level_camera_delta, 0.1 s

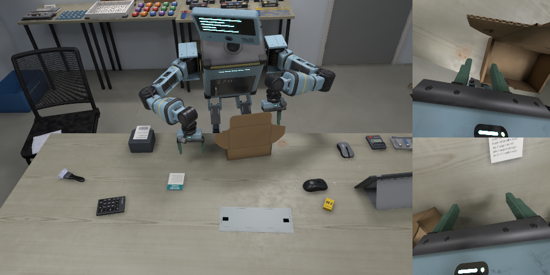R -138 1073 1121, 0 100 -5, -100 0 2, 100. L 273 1009 1231, 3 98 -21, -99 0 -13, 40. Base. Camera 1169, -4 66 75, 100 6 0

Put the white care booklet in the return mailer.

R467511458503502500500 L500500500500500500500 B500500500
